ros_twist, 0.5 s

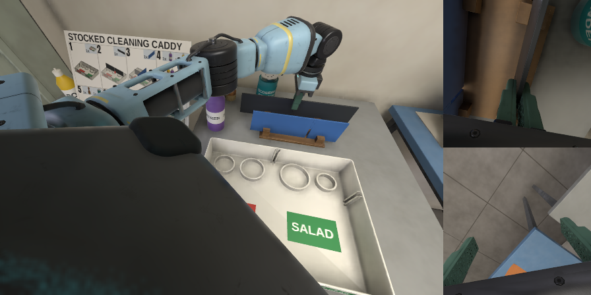R 407 -433 1086, 0 0 -100, 0 100 0, 110. L 687 292 892, 0 0 -100, 77 63 0, 5. Base. Head 52 52. Camera 169 59 1282, 39 49 -78, 78 -62 0

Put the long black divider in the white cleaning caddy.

right_twist: {linear: {x: 0.000, y: 0.000, z: 0.000}, angular: {x: 0.00, y: 0.00, z: 0.00}}
right_gripper: {position: 0.110}
left_twist: {linear: {x: -0.007, y: -0.034, z: 0.159}, angular: {x: 0.00, y: 0.00, z: -0.05}}
left_gripper: {position: 0.000}
cmd_vel: {linear: {x: 0.000, y: 0.000}, angular: {z: 0.000}}
head: {pan: 0.00, tilt: 0.00}
